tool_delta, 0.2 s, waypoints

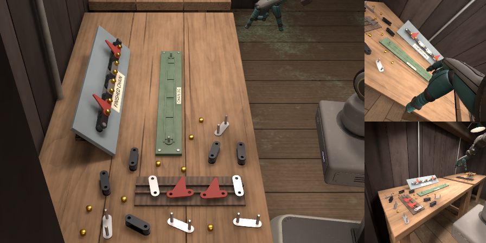R 244 690 1178, 0 100 0, -99 0 12, 61, tips 13 -11 103, 13 89 104, 5 37 63. Base. Camera 984, 0 67 74, 100 0 0

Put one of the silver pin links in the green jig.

R500501500500500500501t500500500i500500500m500500500 B554509525
